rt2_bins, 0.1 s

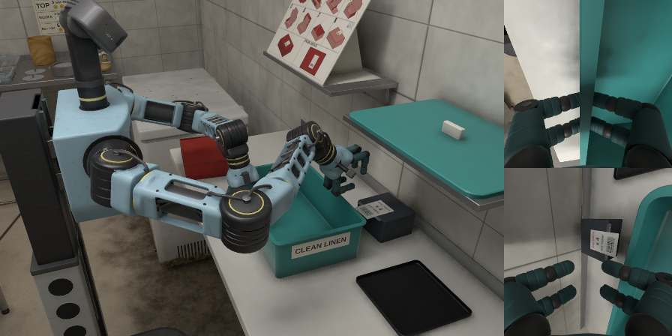R 664 -196 1038, 74 6 -67, -67 -5 -74, 30, tips 19 -23 109, 19 23 109, -19 23 109, -19 -23 109. L 402 -90 936, 14 -21 -97, 99 4 13, 0, tips 18 8 109, 19 -8 109, -19 -8 109, -19 8 109. Base. Camera 86 -1005 1602, 29 82 -48, 94 -34 -1

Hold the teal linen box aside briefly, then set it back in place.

0 128 128 128 128 128 128 187 128 128 128 128 128 128 128 128 128 128 128 128 128 127 128 128 128 128 255 128 128 128 128 128 128 128 128 128 128 129 128 128 128 128
